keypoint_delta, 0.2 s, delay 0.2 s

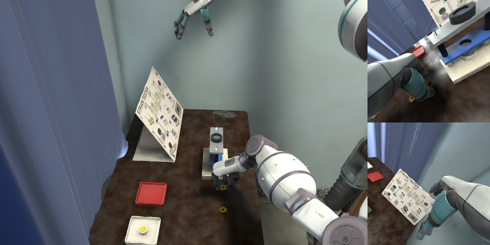R 39 506 1359, 0 100 0, -99 0 -16, 119, tips 21 -14 152, 30 130 154, 6 130 155. L 135 935 854, -2 100 1, 100 2 -9, 9, tips 21 -37 153, 23 -77 155, 9 -55 79. Base. Camera 976, -1 59 81, 100 2 0

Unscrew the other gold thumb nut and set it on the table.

R500500501 L500519500495500502504500501t500501500i500500500m500500500 B500500500
